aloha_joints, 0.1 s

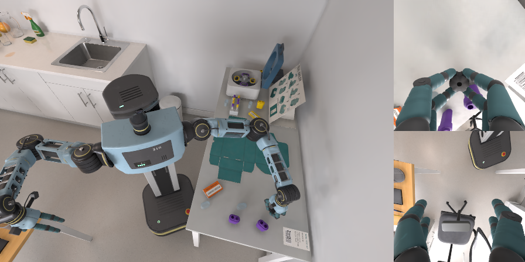R joints 99 128 -81 133 -83 106 115, 218 -471 272, 0 0 -100, 34 94 0, 112, tips 19 -66 131, 19 66 131, -19 66 131, -19 -66 131. L joints 42 80 -56 86 -97 76 10, 427 507 85, 1 1 -100, 100 9 1, 10, tips 19 13 130, 19 -14 130, -19 -12 130, -19 13 130. Torso joints 716. Base. Camera 575 62 1094, -58 19 -79, 31 95 -1
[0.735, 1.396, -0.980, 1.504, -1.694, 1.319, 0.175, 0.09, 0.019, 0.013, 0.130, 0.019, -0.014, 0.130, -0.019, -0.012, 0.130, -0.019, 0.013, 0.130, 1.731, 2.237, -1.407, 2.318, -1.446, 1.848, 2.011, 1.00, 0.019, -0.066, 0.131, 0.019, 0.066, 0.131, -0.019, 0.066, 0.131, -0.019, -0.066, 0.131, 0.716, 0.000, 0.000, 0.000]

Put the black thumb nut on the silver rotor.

[0.707, 1.530, -0.973, 1.665, -1.624, 1.299, 0.424, 0.00, 0.019, 0.005, 0.127, 0.019, 0.001, 0.123, -0.019, 0.002, 0.124, -0.019, -0.002, 0.124, 1.732, 2.238, -1.407, 2.318, -1.446, 1.848, 2.011, 1.00, 0.019, -0.066, 0.131, 0.019, 0.066, 0.131, -0.019, 0.066, 0.131, -0.019, -0.066, 0.131, 0.716, 0.000, 0.000, 0.000]
